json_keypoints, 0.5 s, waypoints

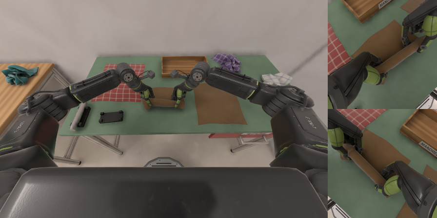R 442 -65 885, -51 21 -84, 85 26 -45, 20, tips 22 25 125, 23 63 126, 5 58 125, -10 43 56, -22 42 51. L 441 74 881, -51 -21 -83, -85 26 46, 0, tips 19 -40 122, 24 -59 126, 5 -43 119, -10 -43 56, -22 -42 51. Base. Head 0 58. Camera 94 0 1388, 53 0 -85, 0 -100 0
{"right": {"points": [503.1, -89.9, 984.9, 425.0, -70.1, 893.7, 459.0, -59.6, 875.6], "thumb": [21.6, 25.4, 125.2], "index": [23.5, 63.0, 126.2], "middle": [5.2, 57.6, 125.4], "ring": [-10.0, 43.3, 55.8], "little": [-21.9, 41.9, 51.0]}, "left": {"points": [502.2, 99.0, 981.2, 432.4, 76.3, 885.8, 449.5, 71.2, 876.6], "thumb": [18.6, -40.3, 122.3], "index": [24.5, -59.1, 125.5], "middle": [4.5, -43.0, 119.2], "ring": [-10.4, -43.0, 55.8], "little": [-21.9, -41.6, 51.1]}, "base": [0.0, 0.0, 0.000], "head": [0.000, 1.012]}

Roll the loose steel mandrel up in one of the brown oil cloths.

{"right": {"points": [503.1, -90.1, 980.6, 431.1, -68.0, 886.4, 452.9, -61.1, 874.8], "thumb": [19.5, 61.1, 111.8], "index": [20.8, 45.8, 119.4], "middle": [5.1, 42.4, 117.7], "ring": [-10.1, 43.5, 55.6], "little": [-21.4, 41.6, 51.4]}, "left": {"points": [502.2, 98.2, 973.8, 432.7, 75.6, 878.2, 449.7, 70.4, 869.1], "thumb": [18.8, -62.0, 111.8], "index": [21.1, -41.2, 119.2], "middle": [5.1, -41.9, 118.7], "ring": [-10.7, -43.3, 55.6], "little": [-21.4, -41.6, 51.1]}, "base": [-0.2, -0.2, 0.000]}
